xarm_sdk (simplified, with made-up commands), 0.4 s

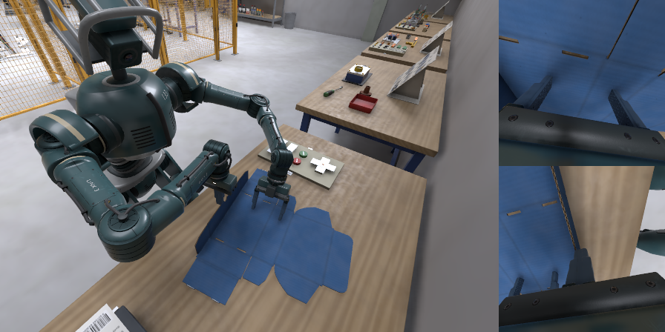R 354 -22 87, 1 -1 -100, -100 -1 -1, 0. L 502 62 18, 0 -42 -91, 100 0 0, 96. Base. Camera 632 -442 697, -29 69 -67, 90 43 5
right.set_servo_cartesian([354.0, -21.9, 87.3, -179.2, -0.6, -89.5])
right.set_gripper_position(0)
left.set_servo_cartesian([501.9, 61.7, 17.8, 179.9, 24.9, 89.9])
left.set_gripper_position(742)
base.move(0.0, 0.0, 0.0)

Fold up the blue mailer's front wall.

right.set_servo_cartesian([399.5, -22.2, 65.6, -179.1, -0.5, -89.7])
right.set_gripper_position(3)
left.set_servo_cartesian([499.7, 62.6, 6.8, 180.3, 24.4, 89.4])
left.set_gripper_position(745)
base.move(-0.1, 0.0, 0.0)
